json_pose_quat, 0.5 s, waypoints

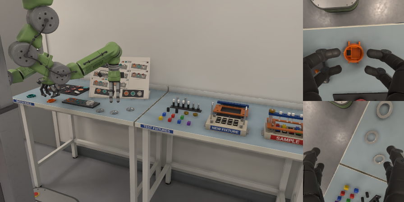R 372 -367 135, 0 0 -100, 89 46 0, 126, tips 18 -74 147, 18 74 147, -18 74 147, -18 -74 147. L 418 157 33, -1 -1 -100, 8 100 -1, 45, tips 19 30 130, 18 -30 131, -18 -30 131, -18 30 131. Base. Camera -781 -1063 612, 86 36 -36, 39 -92 1
{"right": {"position": [0.372, -0.367, 0.135], "rotation": [0.001, 0.518, 0.856, 0.000], "gripper": 0.126, "thumb": [0.018, -0.074, 0.147], "index": [0.018, 0.074, 0.147], "middle": [-0.018, 0.074, 0.147], "ring": [-0.018, -0.074, 0.147]}, "left": {"position": [0.418, 0.157, 0.033], "rotation": [0.006, -0.039, -0.999, 0.003], "gripper": 0.045, "thumb": [0.019, 0.030, 0.130], "index": [0.018, -0.030, 0.131], "middle": [-0.018, -0.030, 0.131], "ring": [-0.018, 0.030, 0.131]}, "base": [0.000, 0.000, 0.000]}

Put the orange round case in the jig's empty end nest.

{"left": {"position": [0.417, 0.158, 0.005], "rotation": [0.001, -0.043, -0.999, 0.002], "index": [0.018, -0.030, 0.130], "middle": [-0.018, -0.031, 0.131], "ring": [-0.018, 0.030, 0.130]}}
